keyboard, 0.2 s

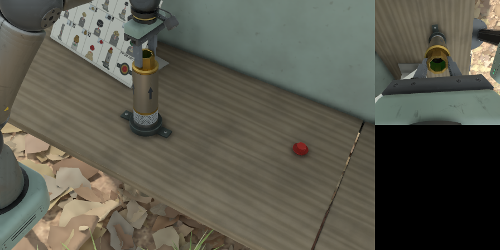R -69 711 955, 0 100 0, -57 0 -82, 47. Base. Camera 967, 4 71 70, 100 -6 0

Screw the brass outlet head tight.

> e23 x13
